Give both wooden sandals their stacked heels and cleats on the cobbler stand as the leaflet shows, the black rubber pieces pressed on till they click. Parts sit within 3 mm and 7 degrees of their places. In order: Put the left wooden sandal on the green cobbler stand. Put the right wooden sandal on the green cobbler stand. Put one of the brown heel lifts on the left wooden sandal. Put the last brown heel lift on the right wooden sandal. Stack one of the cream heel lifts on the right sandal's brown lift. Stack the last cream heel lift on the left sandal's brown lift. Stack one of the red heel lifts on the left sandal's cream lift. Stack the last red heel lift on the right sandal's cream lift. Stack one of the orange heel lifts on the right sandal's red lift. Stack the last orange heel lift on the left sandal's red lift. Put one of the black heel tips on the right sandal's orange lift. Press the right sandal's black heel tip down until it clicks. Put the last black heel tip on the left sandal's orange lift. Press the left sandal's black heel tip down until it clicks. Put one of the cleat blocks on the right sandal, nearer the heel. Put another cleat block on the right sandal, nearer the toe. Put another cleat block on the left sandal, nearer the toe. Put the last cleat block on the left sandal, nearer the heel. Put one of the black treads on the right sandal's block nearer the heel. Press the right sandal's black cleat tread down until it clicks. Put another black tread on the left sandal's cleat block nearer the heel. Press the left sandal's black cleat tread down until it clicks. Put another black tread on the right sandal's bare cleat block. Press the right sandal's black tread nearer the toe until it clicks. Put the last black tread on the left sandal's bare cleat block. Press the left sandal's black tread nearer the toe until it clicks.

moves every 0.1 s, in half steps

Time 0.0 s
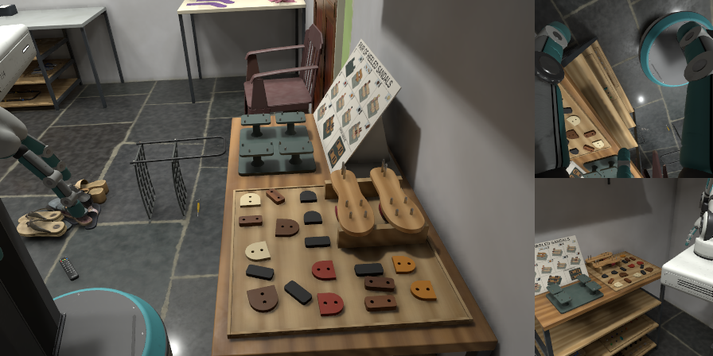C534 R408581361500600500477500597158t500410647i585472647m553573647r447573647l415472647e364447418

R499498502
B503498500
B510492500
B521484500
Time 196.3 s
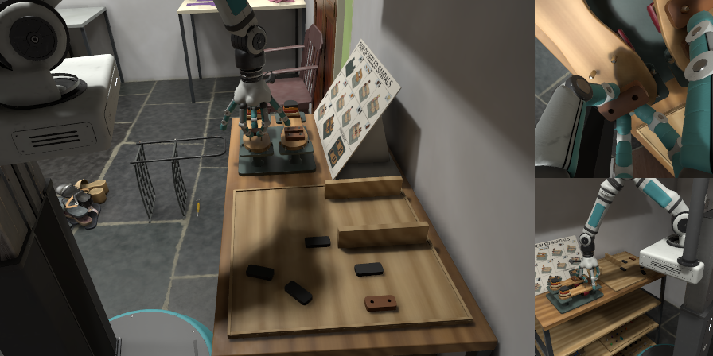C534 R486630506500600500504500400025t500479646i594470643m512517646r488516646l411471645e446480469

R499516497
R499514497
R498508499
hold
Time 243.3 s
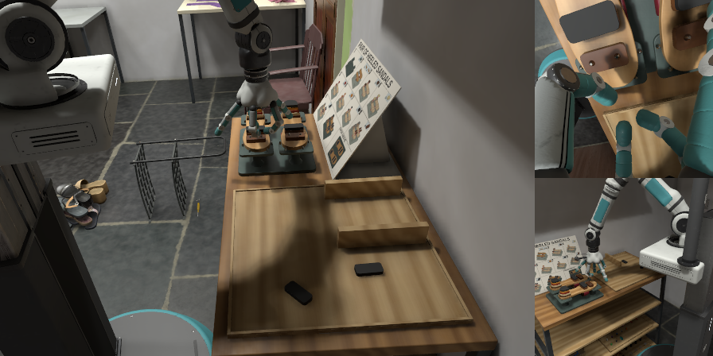C534 R490626492500600500543500410033t500474633i608465633m514519632r486519632l393465634e448476460

R520498381500442500500i505499496
R520502381498442499500
R520504381498442499500
R520508381498442499500
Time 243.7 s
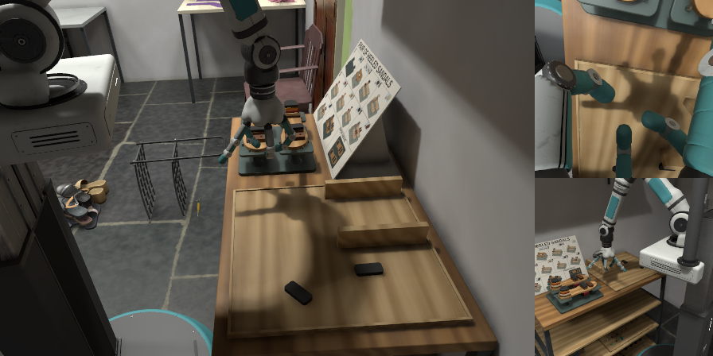C534 R494627467500600501577500436040t500472633i613464629m517522633r484523632l388464630e452473447

R520510381498442499500
R520510381498444499500
R520512381498444499500
R520516381497442501500
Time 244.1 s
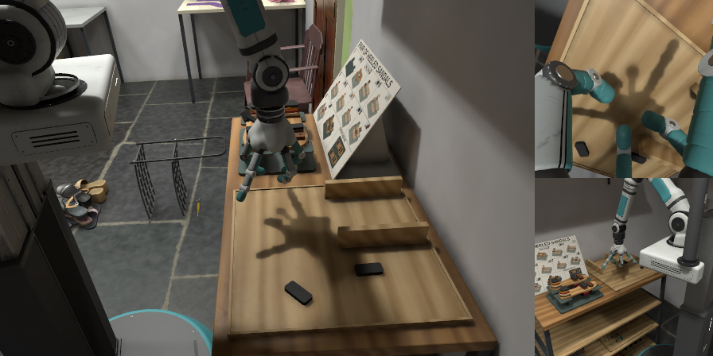C534 R498629442500600501596500473040t500472633i613464629m517522633r484523632l388464630e457473433

R520518381497442501500
R521520382498442499500
R520522384500444500500
R520526384500444500500
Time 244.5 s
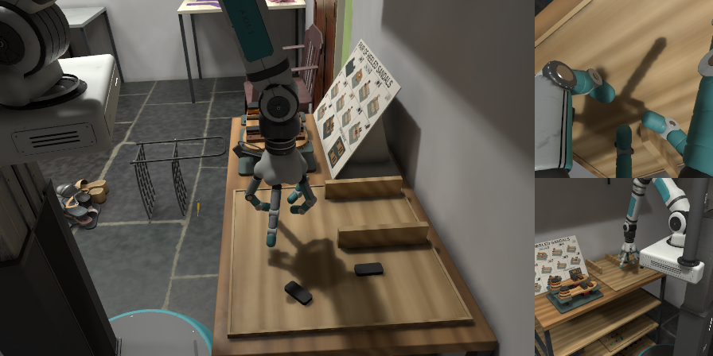C534 R502633420500600501599500510040t500472633i613464629m517522633r484523632l388464630e461477419

R522530385498444499500
R521534387498444499500
R519540395498448499500
R517548405498454499500
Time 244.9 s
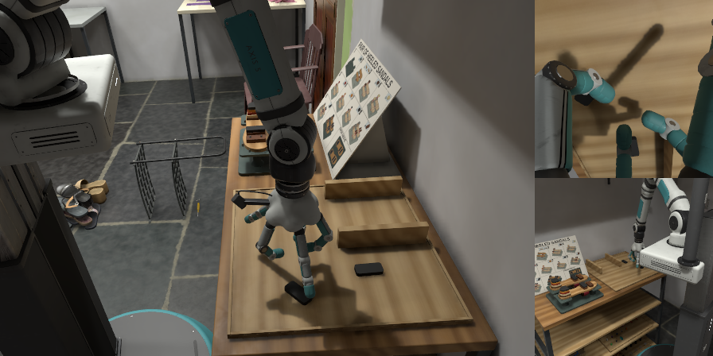C534 R506641393500600501585500553040t500472633i613464629m517522633r484523632l388464630e465486403

R511550430498466499500
R506544459498480499500
R503530483498490499500
hold
